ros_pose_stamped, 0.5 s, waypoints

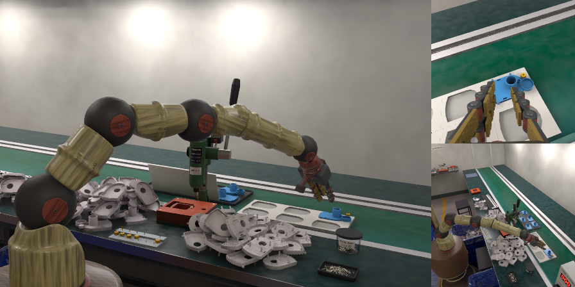R 909 -412 100, 70 -13 -70, -28 -95 -10, 28. Base. Camera -725 -762 596, 89 42 -20, 43 -90 3
pose: {position: {x: 0.9093, y: -0.4121, z: 0.0996}, orientation: {x: 0.911, y: -0.150, z: 0.384, w: 0.007}}
gripper: {position: 0.0280}
base: {forward: 0.0000, left: 0.0000, turn_left: 0.000}

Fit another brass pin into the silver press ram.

pose: {position: {x: 0.8213, y: -0.3089, z: 0.1692}, orientation: {x: 0.853, y: -0.426, z: 0.285, w: -0.101}}
gripper: {position: 0.0125}
base: {forward: 0.0001, left: 0.0000, turn_left: 0.000}
